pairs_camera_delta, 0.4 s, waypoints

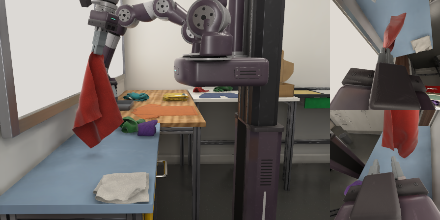R -217 -45 1089, 36 58 -73, -92 9 -38, 36. L -222 -195 908, -25 95 18, 73 31 -62, 2. Base. Camera 1136, -1 -98 -19

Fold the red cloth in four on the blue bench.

R: position x=+11 y=+3 z=-5 rotation rx=+0.0 ry=+0.1 rz=-0.1 | L: position x=-4 y=-1 z=+1 rotation rx=-3.1 ry=+12.6 rz=+2.2 grip=+1 | base forward=+0 left=+0 turn_left=+0.0
